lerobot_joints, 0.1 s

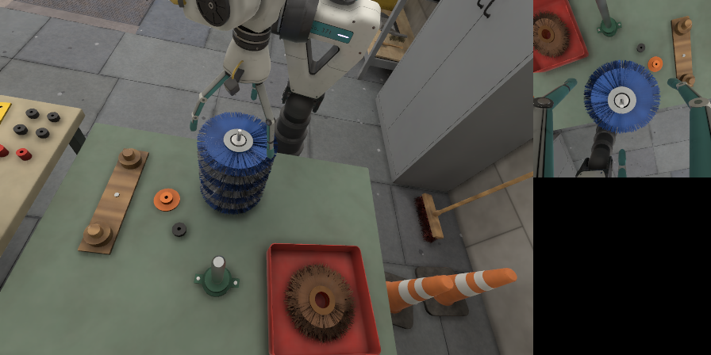R joints 120 52 -89 120 -67 99 15, 372 -147 322, 0 0 -100, -56 -83 0, 175, tips 0 -101 197, 87 51 197, -87 51 197. Torso joints 285. Base. Camera 785 -73 782, -54 3 -84, -22 96 17
{"j1.pos": 120.1, "j2.pos": 51.6, "j3.pos": -89.4, "j4.pos": 120.2, "j5.pos": -66.6, "j6.pos": 99.4, "j7.pos": 14.9, "grip.pos": 100, "thumb_x.pos": 0.0, "thumb_y.pos": -100.7, "thumb_z.pos": 197.0, "index_x.pos": 87.4, "index_y.pos": 50.7, "index_z.pos": 197.0, "middle_x.pos": -87.3, "middle_y.pos": 50.6, "middle_z.pos": 197.1, "t1.pos": 285.3, "forward.pos": 0.0, "left.pos": 0.0, "turn_left.pos": 0.0}

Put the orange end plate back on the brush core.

{"j1.pos": 120.3, "j2.pos": 55.0, "j3.pos": -88.7, "j4.pos": 117.4, "j5.pos": -67.0, "j6.pos": 102.5, "j7.pos": 9.4, "grip.pos": 96, "thumb_x.pos": 0.0, "thumb_y.pos": -89.3, "thumb_z.pos": 199.9, "index_x.pos": 77.5, "index_y.pos": 44.7, "index_z.pos": 199.8, "middle_x.pos": -77.5, "middle_y.pos": 44.6, "middle_z.pos": 199.9, "t1.pos": 285.2, "forward.pos": 0.0, "left.pos": -0.1, "turn_left.pos": 0.0}
